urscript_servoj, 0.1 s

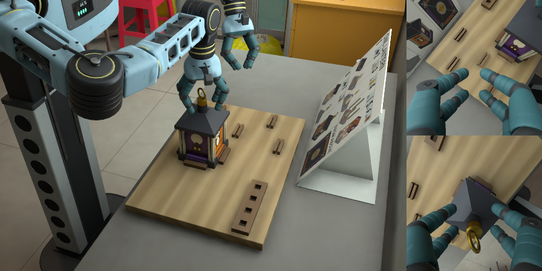R joints 73 21 -84 104 -105 93 49, 401 -14 201, -1 0 -100, -85 -53 1, 49, tips 19 -32 131, 19 33 131, -19 33 131, -19 -33 131. L joints 77 78 -95 126 -99 47 -98, 432 203 198, 29 -41 -87, -82 -57 0, 15, tips 19 15 131, 19 -15 131, -19 -16 131, -19 15 131. Torso joints 757. Base. Camera 736 -826 798, -30 72 -62, 93 36 -3
servoj([1.2775, 0.3751, -1.4658, 1.8118, -1.8336, 1.6309, 0.8579]) # right
rq_move(144) # right
set_thumb([0.019, -0.032, 0.131]) # right
set_index([0.019, 0.033, 0.131]) # right
set_middle([-0.019, 0.033, 0.131]) # right
set_ring([-0.019, -0.033, 0.131]) # right
servoj([1.3475, 1.3594, -1.6660, 2.1919, -1.7276, 0.8228, -1.7093]) # left
rq_move(221) # left
set_thumb([0.019, 0.015, 0.131]) # left
set_index([0.019, -0.015, 0.131]) # left
set_middle([-0.019, -0.016, 0.131]) # left
set_ring([-0.019, 0.015, 0.131]) # left
set_torso([0.757])
set_base([0.000, 0.000, 0.0000])

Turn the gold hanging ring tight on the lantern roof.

servoj([1.3233, 0.3429, -1.5068, 1.7620, -1.8032, 1.5944, 0.2152]) # right
rq_move(145) # right
set_thumb([0.019, -0.033, 0.131]) # right
set_middle([-0.019, 0.032, 0.131]) # right
rq_move(220) # left
set_index([0.019, -0.016, 0.131]) # left
set_ring([-0.019, 0.016, 0.131]) # left
set_base([0.000, 0.000, -0.0001])
